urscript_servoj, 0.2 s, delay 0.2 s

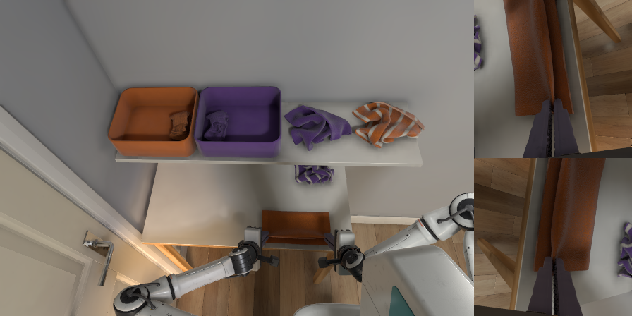R joints 97 7 -129 122 -143 67 43, 412 -3 786, 55 15 -82, 83 0 56, 4. L joints 45 74 -80 134 -152 49 -17, 412 222 785, 54 -24 -80, -83 1 -56, 5. Torso joints 328. Base. Camera 61 202 1923, 51 11 -86, 6 -99 -8
servoj([1.6961, 0.1309, -2.2528, 2.1209, -2.4995, 1.1677, 0.7565]) # right
rq_move(247) # right
servoj([0.7897, 1.2855, -1.3972, 2.3342, -2.6551, 0.8632, -0.2957]) # left
rq_move(246) # left
set_torso([0.328])
set_base([0.000, 0.000, 0.0000])

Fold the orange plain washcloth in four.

servoj([1.6995, 0.1296, -2.2476, 2.1321, -2.4942, 1.1784, 0.7603]) # right
rq_move(244) # right
servoj([0.7884, 1.2936, -1.3950, 2.3484, -2.6559, 0.8693, -0.2921]) # left
rq_move(244) # left
set_base([0.000, 0.000, -0.0001])
